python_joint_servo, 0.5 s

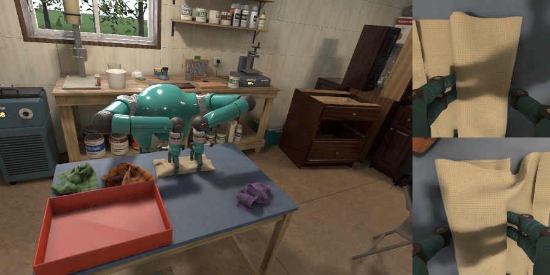R joints 122 54 -79 115 97 -86 -86, 436 -55 18, 0 -1 -100, -100 9 0, 65, tips 0 -42 145, 12 39 146, -12 40 147. L joints 134 55 -94 114 -77 75 78, 446 62 19, 0 0 -100, 99 -10 0, 60, tips 0 39 145, 12 -38 146, -12 -37 147. Torso joints 323. Base. Camera 1330 -352 689, -79 40 -46, 40 91 11
right.servo_j([2.134, 0.937, -1.378, 2.013, 1.693, -1.502, -1.502])
right.gripper.move(0.065)
right.move_thumb(0.000, -0.042, 0.145)
right.move_index(0.012, 0.039, 0.146)
right.move_middle(-0.012, 0.040, 0.147)
left.servo_j([2.341, 0.967, -1.644, 1.989, -1.337, 1.312, 1.362])
left.gripper.move(0.060)
left.move_thumb(0.000, 0.039, 0.145)
left.move_index(0.012, -0.038, 0.146)
left.move_middle(-0.012, -0.037, 0.147)
torso.move(0.323)
base.move(0.000, 0.000, 0.000)

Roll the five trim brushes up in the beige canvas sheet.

right.servo_j([2.142, 0.940, -1.369, 2.011, 1.706, -1.511, -1.503])
right.gripper.move(0.050)
right.move_thumb(0.000, -0.031, 0.144)
right.move_index(0.012, 0.030, 0.145)
right.move_middle(-0.012, 0.031, 0.146)
left.servo_j([2.348, 0.970, -1.638, 1.988, -1.329, 1.320, 1.360])
left.gripper.move(0.045)
left.move_thumb(0.000, 0.028, 0.144)
left.move_index(0.012, -0.030, 0.146)
left.move_middle(-0.012, -0.030, 0.146)
